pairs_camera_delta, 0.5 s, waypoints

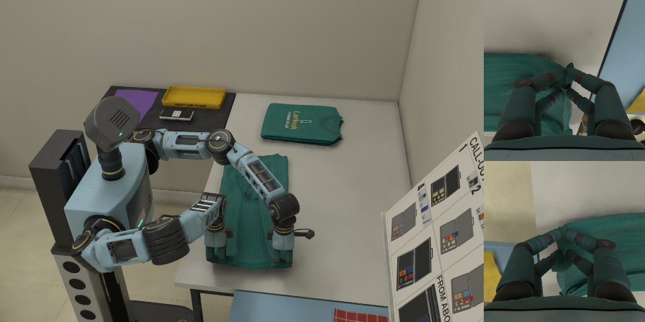R -77 301 1579, 2 79 61, 7 -61 79, 1, tips 19 -10 129, 19 8 128, -19 8 129, -19 -9 129. L 128 306 1564, 3 79 61, -6 61 -79, 1, tips 19 10 129, 19 -7 128, -19 -9 129, -19 10 129. Base. Camera 1270, -3 -79 -61

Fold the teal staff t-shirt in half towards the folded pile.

R: position x=+0 y=-15 z=-5 rotation rx=+0.4 ry=+0.1 rz=-0.1 grip=-1 thumb thumb_x=+0 thumb_y=+21 thumb_z=-12 index index_x=+0 index_y=-31 index_z=-22 middle middle_x=+0 middle_y=-32 middle_z=-22 ring ring_x=+0 ring_y=+32 ring_z=-22 | L: position x=+0 y=-14 z=-5 rotation rx=+0.0 ry=-0.1 rz=+0.1 grip=-1 thumb thumb_x=+0 thumb_y=-21 thumb_z=-12 index index_x=+0 index_y=+30 index_z=-21 middle middle_x=+0 middle_y=+32 middle_z=-22 ring ring_x=+0 ring_y=-33 ring_z=-23 | base forward=+0 left=+0 turn_left=+0.0
